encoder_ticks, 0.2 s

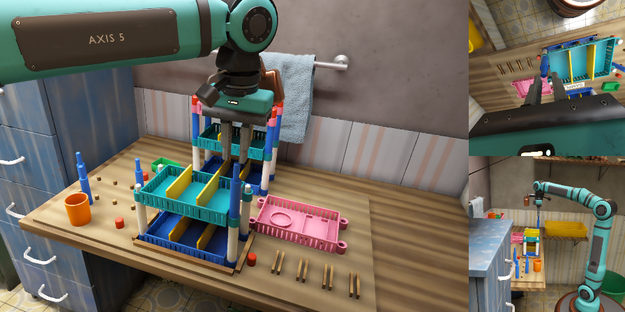R joints 28 -5 91 0 94 -42, 533 -256 295, 1 0 -100, -24 97 0, 21. Camera 111 -514 563, 75 46 -48, 55 -84 5
2372,1987,3086,2050,3113,1567,21

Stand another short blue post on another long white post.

2304,1974,3087,2049,3127,1635,21
